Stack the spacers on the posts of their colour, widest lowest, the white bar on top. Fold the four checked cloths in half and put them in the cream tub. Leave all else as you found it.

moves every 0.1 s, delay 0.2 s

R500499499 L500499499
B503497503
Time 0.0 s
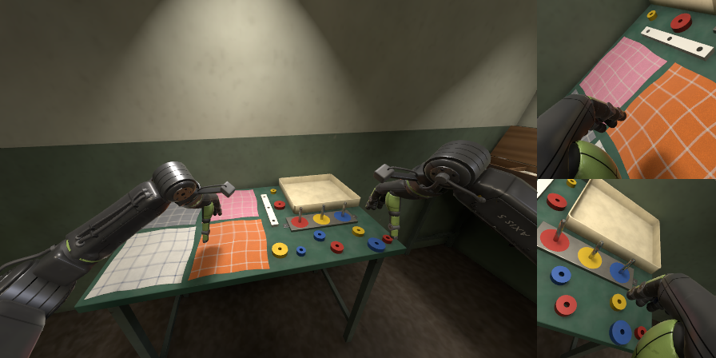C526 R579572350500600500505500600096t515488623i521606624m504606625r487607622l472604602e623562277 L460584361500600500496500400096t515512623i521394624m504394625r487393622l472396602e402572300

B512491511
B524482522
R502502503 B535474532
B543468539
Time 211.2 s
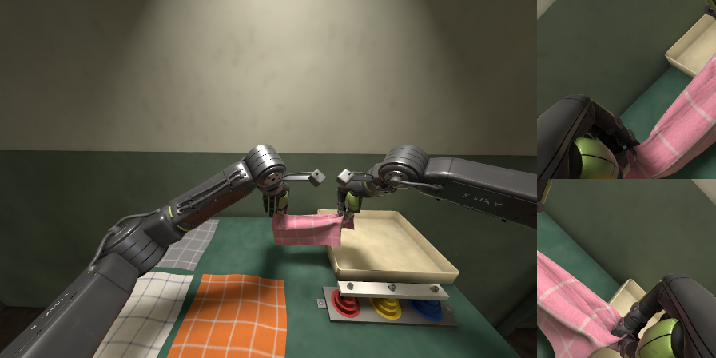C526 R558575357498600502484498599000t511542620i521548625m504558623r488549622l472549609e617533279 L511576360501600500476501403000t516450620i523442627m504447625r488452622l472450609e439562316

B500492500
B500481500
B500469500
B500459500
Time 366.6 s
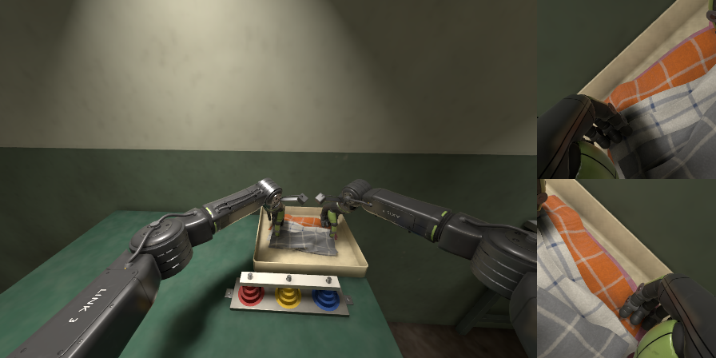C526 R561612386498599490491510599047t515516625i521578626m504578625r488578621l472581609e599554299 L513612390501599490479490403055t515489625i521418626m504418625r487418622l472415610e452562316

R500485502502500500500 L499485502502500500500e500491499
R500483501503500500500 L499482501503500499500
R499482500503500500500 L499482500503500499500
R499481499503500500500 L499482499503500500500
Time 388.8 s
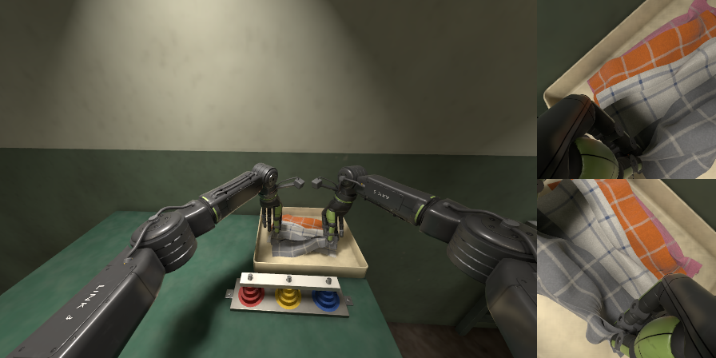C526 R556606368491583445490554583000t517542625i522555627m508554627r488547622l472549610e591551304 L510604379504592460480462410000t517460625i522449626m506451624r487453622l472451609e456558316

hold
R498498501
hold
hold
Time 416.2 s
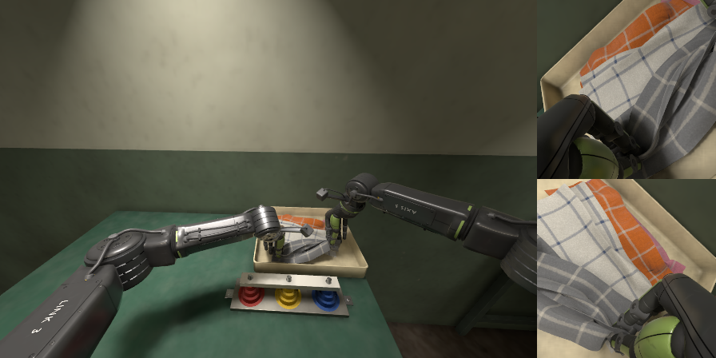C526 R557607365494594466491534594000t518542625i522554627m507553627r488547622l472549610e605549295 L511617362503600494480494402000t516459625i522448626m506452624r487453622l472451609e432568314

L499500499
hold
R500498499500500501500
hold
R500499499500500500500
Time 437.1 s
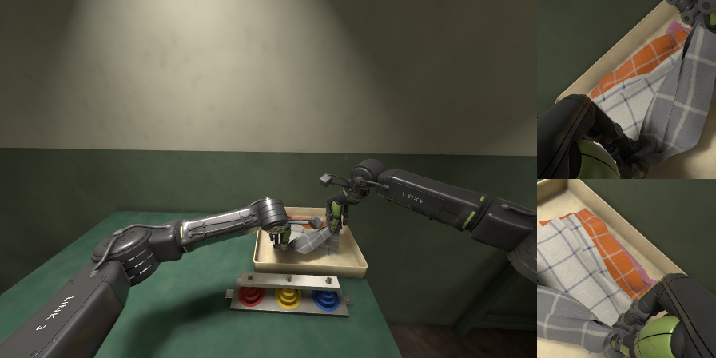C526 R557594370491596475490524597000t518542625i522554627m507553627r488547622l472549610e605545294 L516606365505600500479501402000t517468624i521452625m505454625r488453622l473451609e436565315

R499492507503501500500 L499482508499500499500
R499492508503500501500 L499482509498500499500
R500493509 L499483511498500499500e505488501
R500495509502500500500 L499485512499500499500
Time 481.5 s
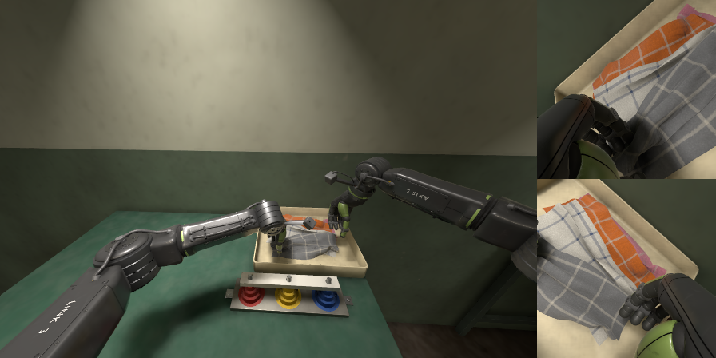C526 R560595365491593465491534594046t515516624i521577625m504577625r488578622l473580609e606546294 L513613368504600499484500401030t515476625i521430626m504430625r487430622l472428609e435570314

L499500499
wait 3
Lt500494500i500507500m500504501r500505500l500505500
hold
Lt500494500i500507499m500505500r500505500l500505500
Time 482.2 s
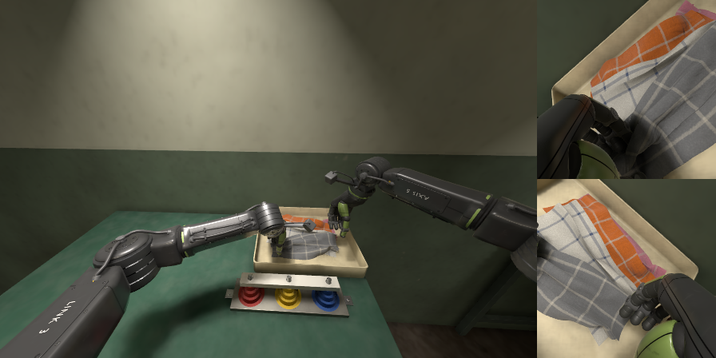C526 R560595365491593465491534594046t515516624i521577625m504577625r488578622l473580609e606546294 L513614368504600499484500401030t515476625i521430626m504431625r487430622l472428609e435570314

Lt500495500i500507500m500506500r500505500l500505500
Lt500495500i500506500m500506500r500505500l500505500
Lt500495500i500506500m500506500r500505500l500506500
Lt500495500i500507500m500506500r500506500l500506500
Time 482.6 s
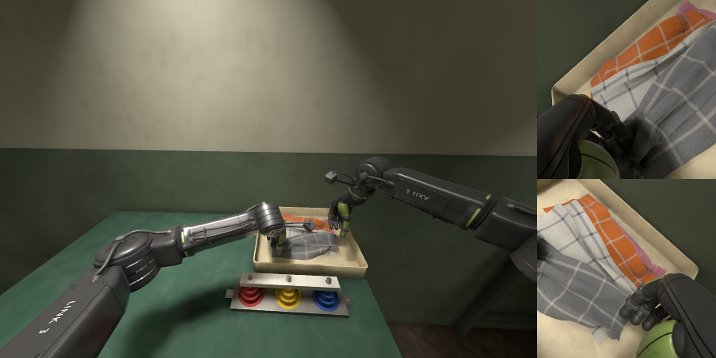C526 R560595365491593465491534594046t515516624i521577625m504577625r488578622l473580609e606546294 L513614368504600499484500401015t515468625i521440626m504437626r487437622l472435609e435570314

Lt500495500i500507500m500506500r500506500l500506500
Lt500494499i500507499m500506499r500506500l500506500
Lt500494499i500508498m500506499r500506500l500506500
Lt500494499m500506499r500506500l501506500
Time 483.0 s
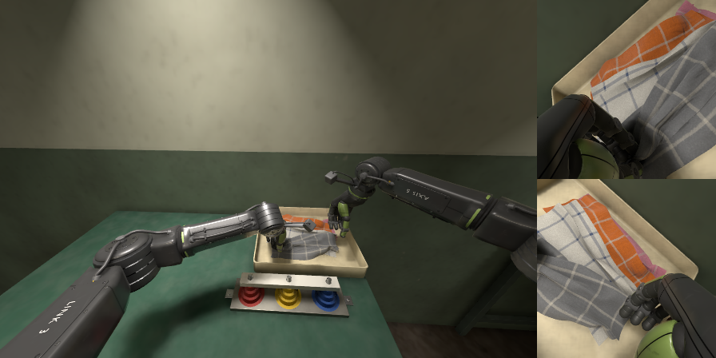C526 R560595365491593465491534594046t515516624i521577625m504577625r488578622l473580609e606546294 L513614368504600499484500401002t515463625i521447626m504444626r487444622l472442610e435570314

Lt500494500m500506500r501506500l501506500
Lt500498499i499503499m500506499
Lt502482494i498511496m500504498
Lt504467484i497519491m501508495
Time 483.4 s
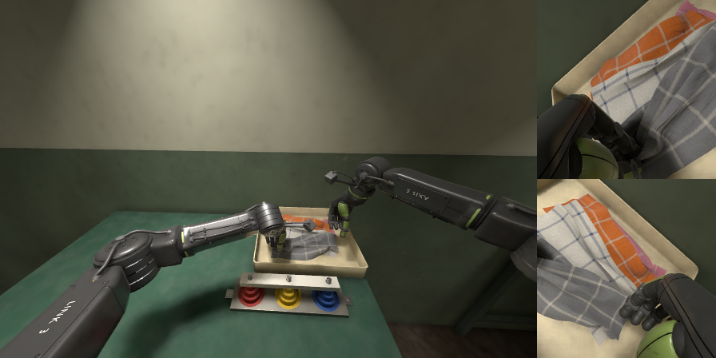C526 R560595365491593465491534594046t515516624i521577625m504577625r488578622l473580609e606546294 L513614368504600499484500401000t515462626i522449626m504450626r487451622l472450610e435570314

Lt506456475i497525487m501511493
hold
Lt506458476
Lm497511493
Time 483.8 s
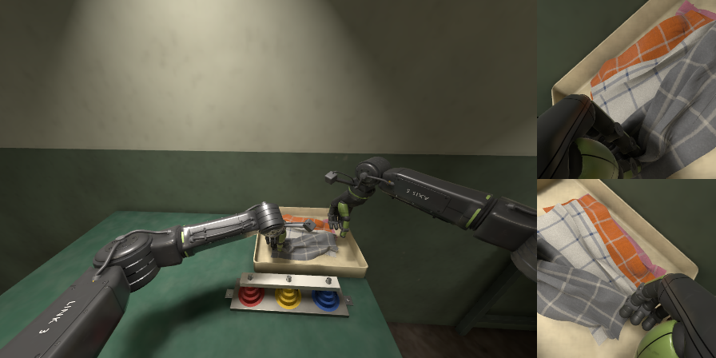C526 R560595365491593465491534594046t515516624i521577625m504577625r488578622l473580609e606546294 L513614368504600499484500401000t515461625i522450626m507450626r488453622l473451610e435570314

hold
hold
hold
L499496500
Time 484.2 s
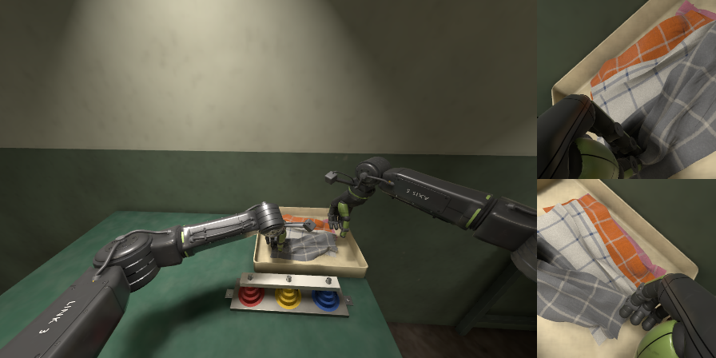C526 R560595365491593465491534594046t515516624i521577625m504577625r488578622l473580609e606546294 L513614368504600499484500401000t516460625i522449626m508449626r488453622l473451610e435570314

L499492501
L500488501
L500486502501500499500
L499484503
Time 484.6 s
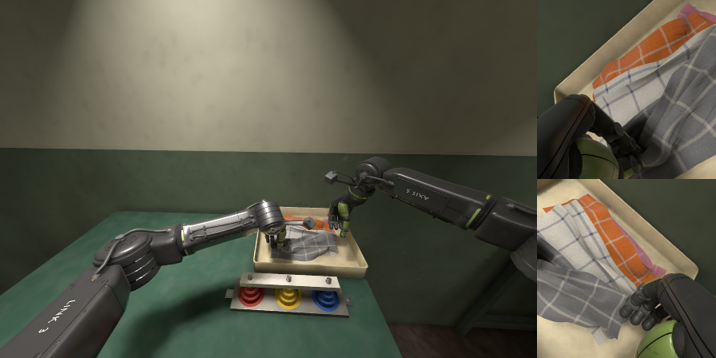C526 R560595365491593465491534594046t515516624i521577625m504577625r488578622l473580609e606546294 L513612368504600499484500401000t516460625i522449626m508449626r488453622l473451610e435569315

L499482503
L500481504
L500481505
L500480506500500499500
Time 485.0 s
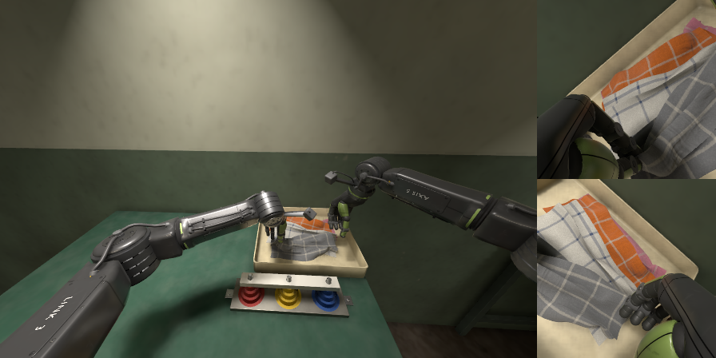C526 R560595365491593465491534594046t515516624i521577625m504577625r488578622l473580609e606546294 L513605370505600500484500401000t516460625i522449626m508449626r488453622l473451610e436565315

L500481507
L499481509
L500482509
L500483508e506489501
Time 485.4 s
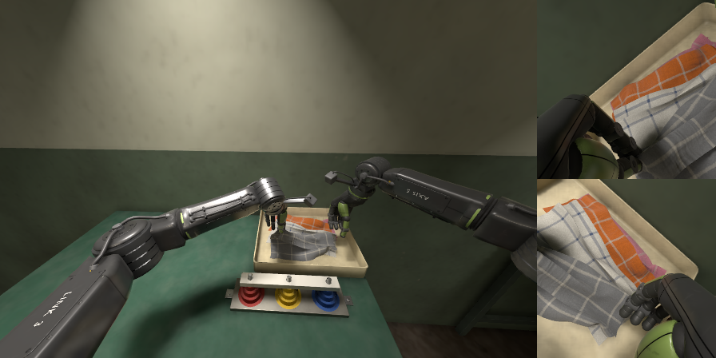C526 R560595365491593465491534594046t515516624i521577625m504577625r488578622l473580609e606546294 L513596374505600499484500401000t516460625i522449626m508449626r488453622l473451610e438561316

L500484508e506488501
L499485507
L500487506500499499500
L500489505
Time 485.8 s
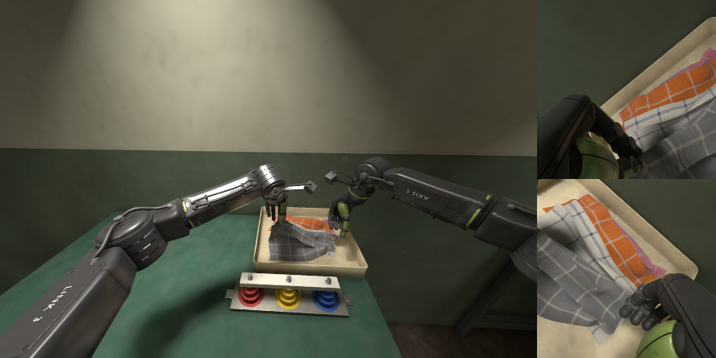C526 R560595365491593465491534594046t515516624i521577625m504577625r488578622l473580609e606546294 L514590377505600499484500401000t516460625i522449626m508449626r488453622l473451610e440557316

L500492504
L499495502
hold
hold
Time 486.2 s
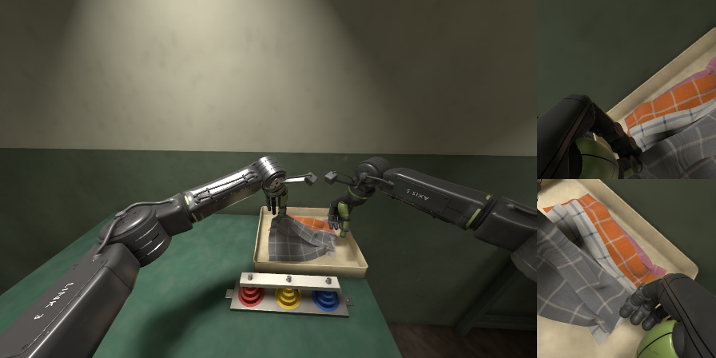C526 R560595365491593465491534594046t515516624i521577625m504577625r488578622l473580609e606546294 L514587379506600499485500401000t516460625i522449626m508449626r488453622l473451610e442555316

hold
hold
hold
L499498499
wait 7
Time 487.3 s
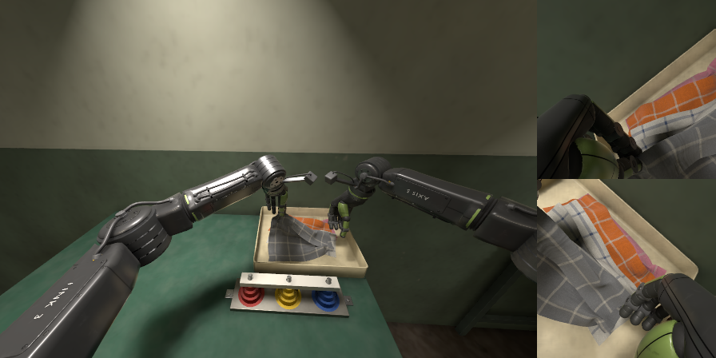C526 R560595365491593465491534594046t515516624i521577625m504577625r488578622l473580609e606546294 L514587379506600499485500401000t516460625i522449626m508449626r488453622l473451610e442555316

hold
hold
hold
hold
hold
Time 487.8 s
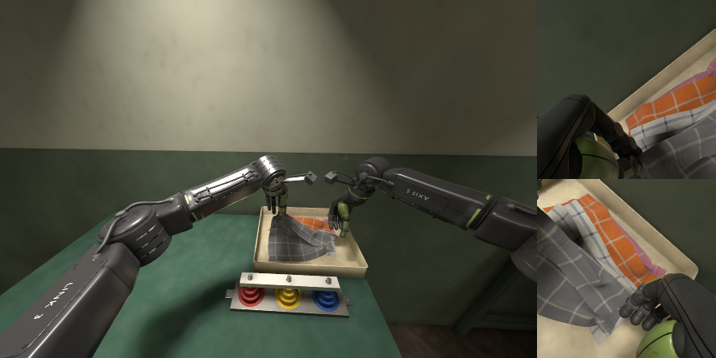C526 R560595365491593465491534594046t515516624i521577625m504577625r488578622l473580609e606546294 L514587379506600499485500401000t516460625i522449626m508449626r488453622l473451610e442555316

hold
hold
hold
hold
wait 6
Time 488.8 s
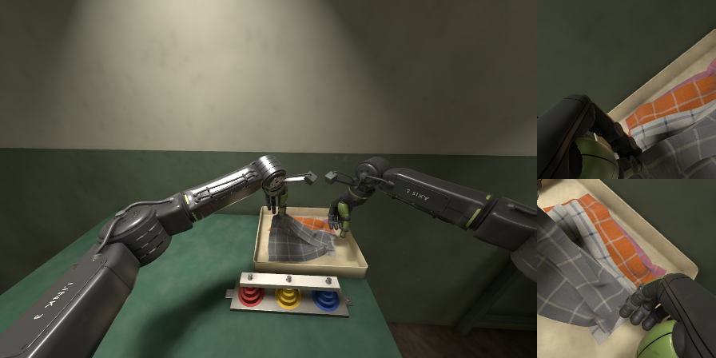C526 R560595365491593465491534594046t515516624i521577625m504577625r488578622l473580609e606546294 L514587379506600499485500401000t516460625i522449626m508449626r488453622l473451610e442555316

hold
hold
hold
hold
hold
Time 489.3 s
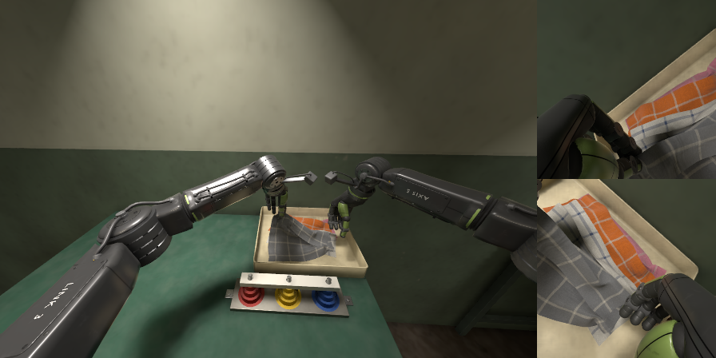C526 R560595365491593465491534594046t515516624i521577625m504577625r488578622l473580609e606546294 L514587379506600499485500401000t516460625i522449626m508449626r488453622l473451610e442555316

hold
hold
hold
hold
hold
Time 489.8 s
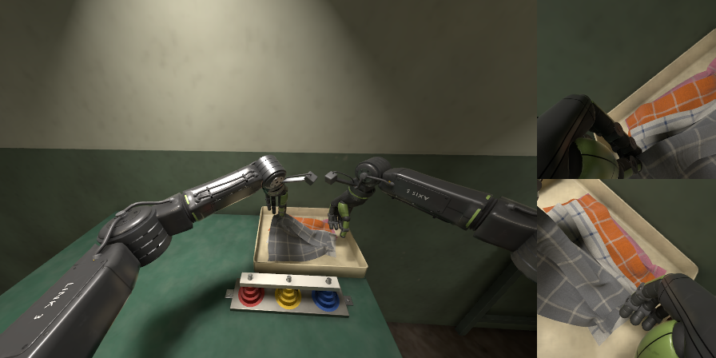C526 R560595365491593465491534594046t515516624i521577625m504577625r488578622l473580609e606546294 L514587379506600499485500401000t516460625i522449626m508449626r488453622l473451610e442555316

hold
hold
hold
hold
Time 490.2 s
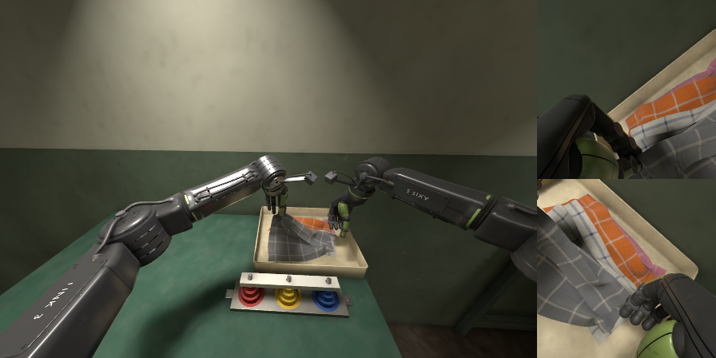C526 R560595365491593465491534594046t515516624i521577625m504577625r488578622l473580609e606546294 L514587379506600499485500401000t516460625i522449626m508449625r488453622l473451610e442555316

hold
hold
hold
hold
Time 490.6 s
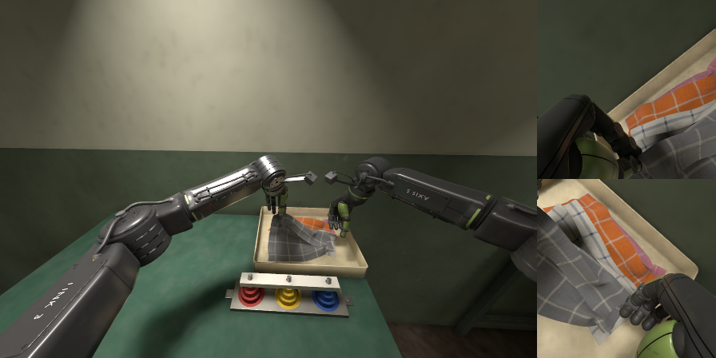C526 R560595365491593465491534594046t515516624i521577625m504577625r488578622l473580609e606546294 L514587379506600499485500401000t516460625i522449626m508449625r488453622l473451610e442555316

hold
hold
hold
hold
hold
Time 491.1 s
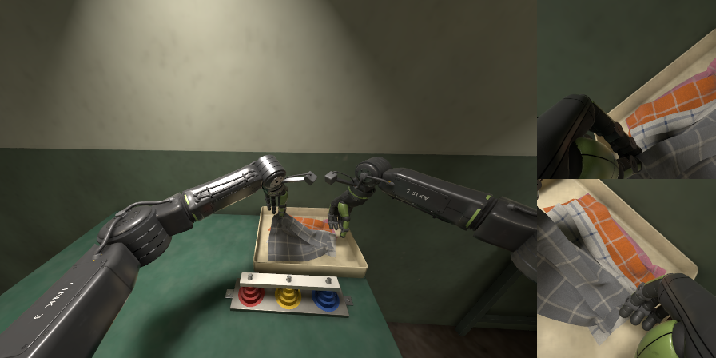C526 R560595365491593465491534594046t515516624i521577625m504577625r488578622l473580609e606546294 L514587379506600499485500401000t516460625i522449626m508449625r488453622l473451610e442555316

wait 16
R499498499500501501500t500498500i500502500m500502500r500502500l500502500 L499496499
R499497500501501503500 L500493498
R499497500502502504500 L500490498
R499496500502503505500 L500488498
R499496501502503506500 L501486498
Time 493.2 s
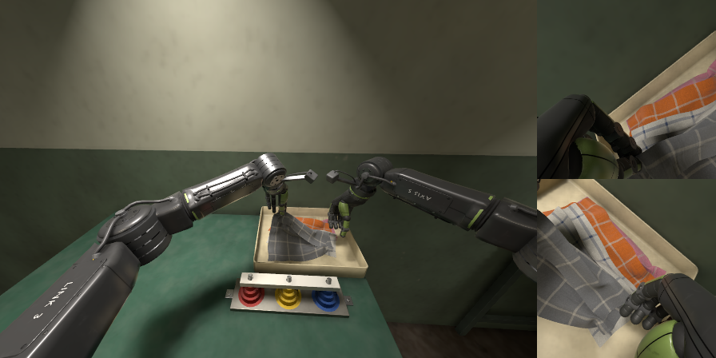C526 R560594366487593467491532594049t515515624i521579625m504579625r488580622l473582609e607546293 L514585379506600499485500401000t516460625i522449626m508449625r488453622l473451610e443554316

R498496501502503507500 L501485498
R497496501503503508500 L501483498
R498495501503504509500 L501482498
R498495501503504509500 L501481498
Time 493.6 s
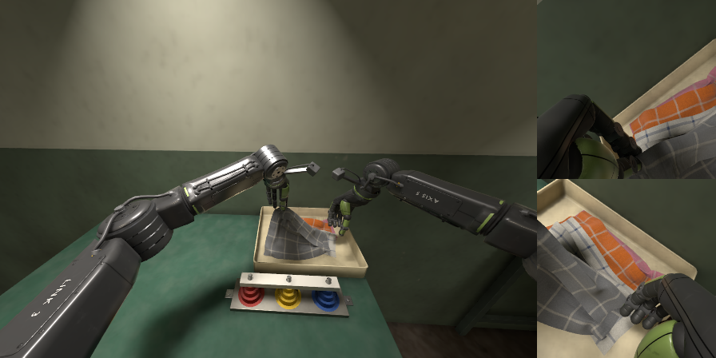C526 R559593367476592471492528596050t515514624i521579625m504579625r488580622l473582609e610548291 L515579379506600499485500401000t516460625i522449626m508449625r488453622l473451610e444551316

R497495501503504509500 L501481498
R496496502503504509500 L501481498
R496496502503504510500 L501480498
R496496501503505510500 L501480497
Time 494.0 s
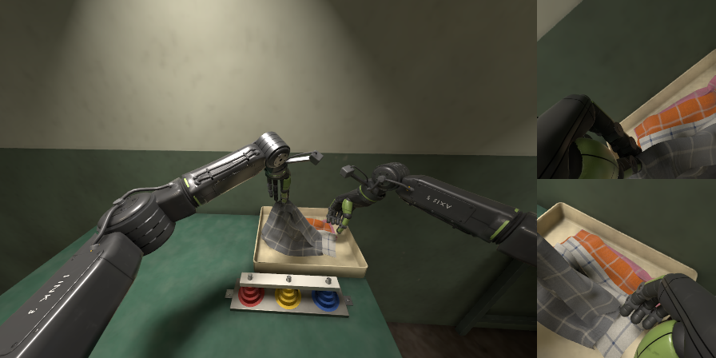C526 R557591368462589477495523597050t515514624i521579625m504579625r488580622l473582609e613550288 L516571378506600499485500401000t516460625i522449626m508449625r488453622l473451610e446547316

R496496500503505510500 L501480497
R496496501503504509500 L501480497
R496497501503504509500 L501481497e505486497
R496497501503504509500 L501481497
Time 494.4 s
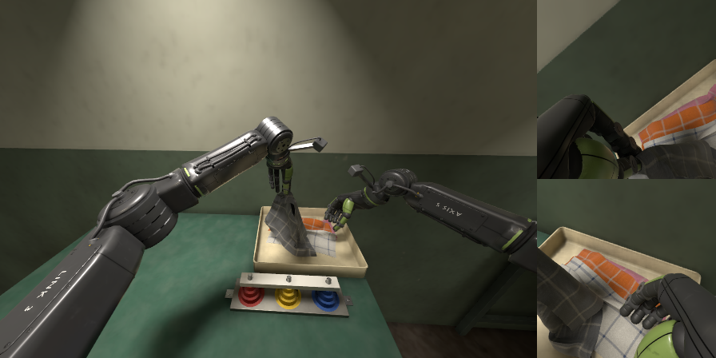C526 R556590369448584484498518598050t515514624i521579625m504579625r488580622l473582609e616554285 L517563378506600499484500401000t516460625i522449626m508449625r488453622l473451610e448542316

R496497500503504509500 L501482497
R496497500503504508500 L501483497
R496498500502504507500 L501484497
R496498500502503507500e503502497 L501486497
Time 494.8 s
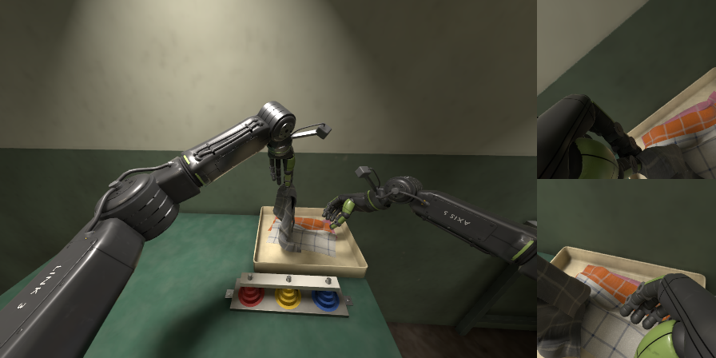C526 R554589370436577491502513599050t515514624i521579625m504579625r488580622l473582609e618556282 L518556377506600499484500401000t516460625i522449626m508449625r488453622l473451610e451537314

R496498500502502506500 L500488498
R497498500502502505500 L499489498
R498498500502502504500 L500491498
R498499499 L500495498
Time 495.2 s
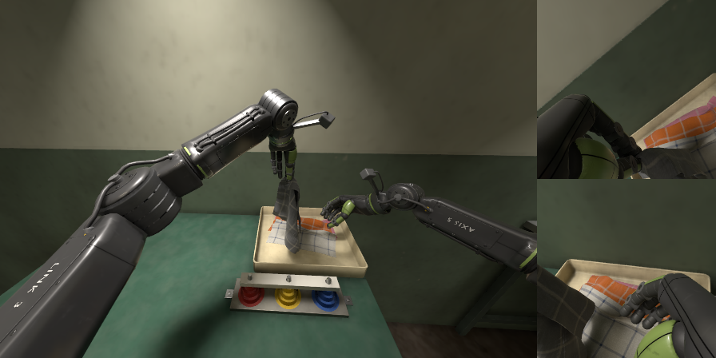C526 R552588371429571496505511599050t515514624i521579625m504579625r488580622l473582609e620557281 L518550376506600499484500401000t516460625i522449626m508449625r488453622l473451610e453534313

L499498498501501500500
hold
L498499499500500500500
hold
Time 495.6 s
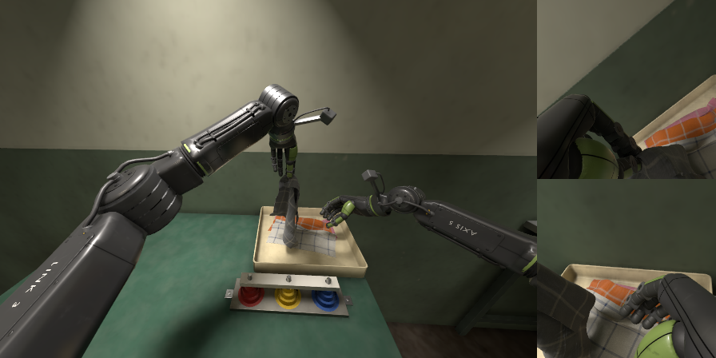C526 R552589371428569497506510599050t515514624i521579625m504579625r488580622l473582609e620558280 L518549376506600500484501401000t516460625i522449626m508449625r488453622l473451610e453534313

hold
hold
hold
hold
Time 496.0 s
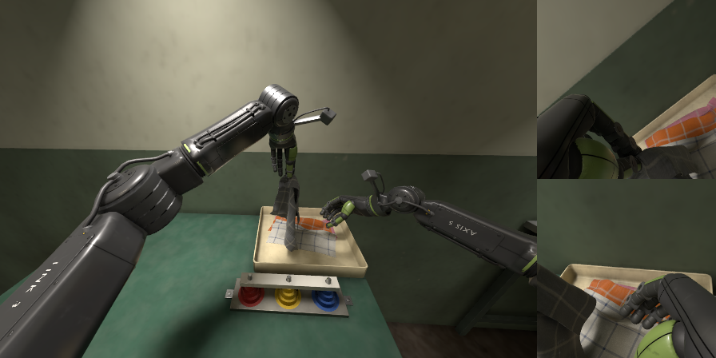C526 R552589371428569497506510599050t515514624i521579625m504579625r488580622l473582609e620558280 L518549376506600499484500401000t516460625i522449626m508449625r488453622l473451610e453534313

hold
hold
hold
hold
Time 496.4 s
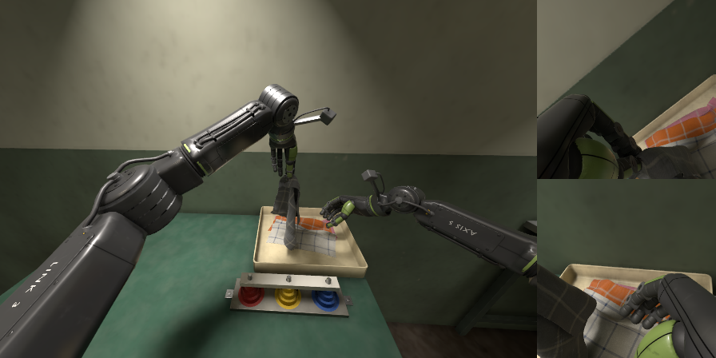C526 R552589371428569497506510599050t515514624i521579625m504579625r488580622l473582609e620558280 L518549376506600499484500401000t516460625i522449626m508449625r488453622l473451610e453534313

hold
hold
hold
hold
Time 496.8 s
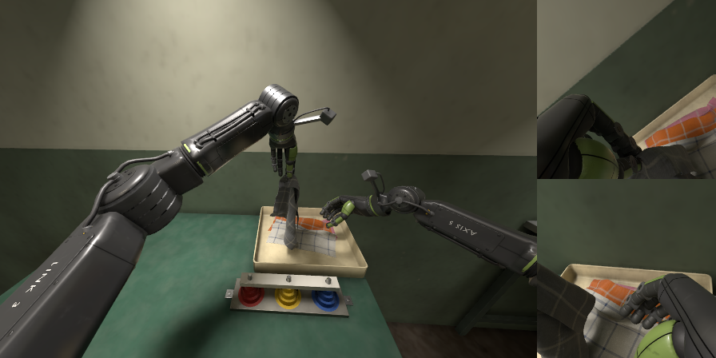C526 R552589371428569497506510599050t515514624i521579625m504579625r488580622l473582609e620558280 L518549376506600499484500401000t516460625i522449626m508449625r488453622l473451610e453534313

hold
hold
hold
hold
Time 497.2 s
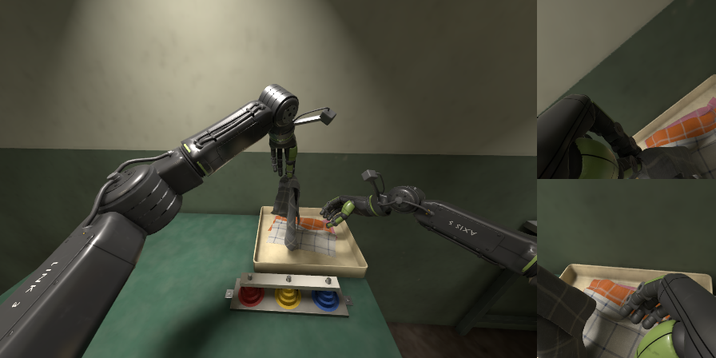C526 R552589371428569497506510599050t515514624i521579625m504579625r488580622l473582609e620558280 L518549376506600499484500401000t516460625i522449626m508449625r488453622l473451610e453534313

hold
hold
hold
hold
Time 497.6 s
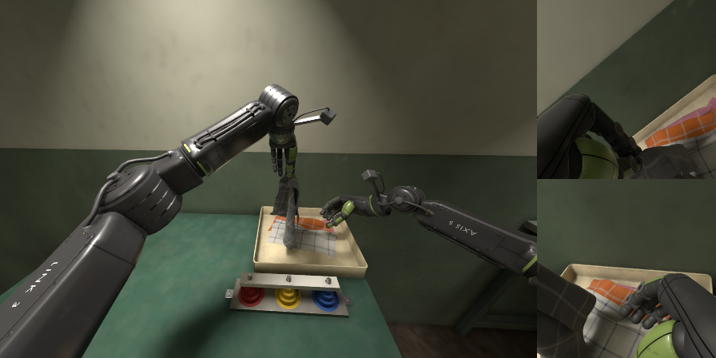C526 R552589371428569497506510599050t515514624i521579625m504579625r488580622l473582609e620558280 L518549376506600499484500401000t516460625i522449626m508449625r488453622l473451610e453534313

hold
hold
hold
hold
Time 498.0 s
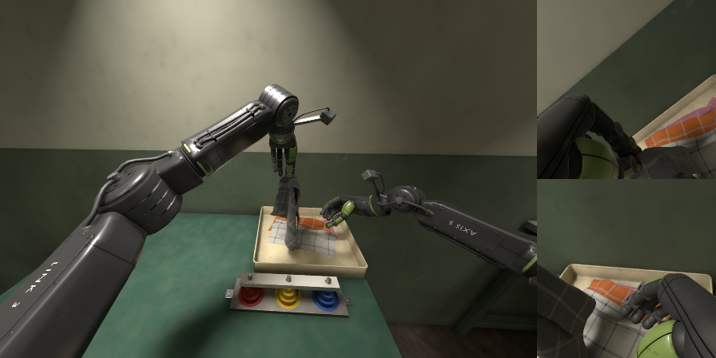C526 R552589371428569497506510599050t515514624i521579625m504579625r488580622l473582609e620558280 L518549376506600499484500401000t516460625i522449626m508449625r488453622l473451610e453534313

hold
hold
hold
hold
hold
